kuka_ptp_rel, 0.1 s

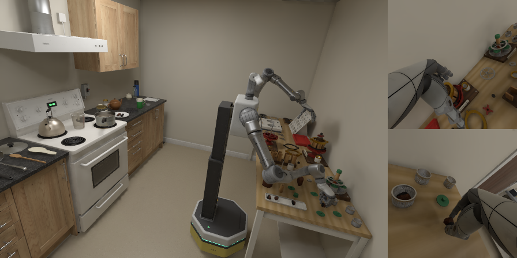R joints 29 38 -45 93 10 -88 90, 658 -325 884, 0 0 -100, 71 -70 0, 10, tips 15 32 135, 17 68 136, 7 47 74, -11 45 65. L joints -31 134 23 118 101 -25 29, 590 391 1243, 0 0 -100, -96 29 0, 104, tips 9 10 133, 25 -112 135, 7 -113 135, -11 -113 131. Torso joints 856. Base. Camera 44 -1620 1772, -22 90 -37, 96 27 9

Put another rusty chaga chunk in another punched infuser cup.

R: PTP_REL {A1 0.06, A2 -0.05, A3 -0.02, A4 -0.16, A5 0.03, A6 0.07, A7 -0.03}
R: GRIP(0.0)
L: PTP_REL {A1 -0.20, A2 0.11, A3 0.12, A4 -0.14, A5 0.14, A6 0.06, A7 -0.10}
